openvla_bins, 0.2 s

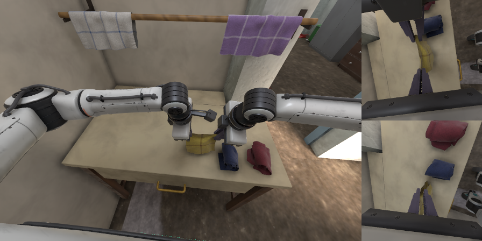R 147 60 540, -10 36 93, -10 92 -37, 12. L 32 51 549, 18 39 90, -10 92 -38, 3. Base. Head 6 49. Camera 1357, 0 -66 -75

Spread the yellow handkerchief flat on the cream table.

127 145 132 135 128 128 12 126 145 132 136 128 128 10 128 128 128 128 128
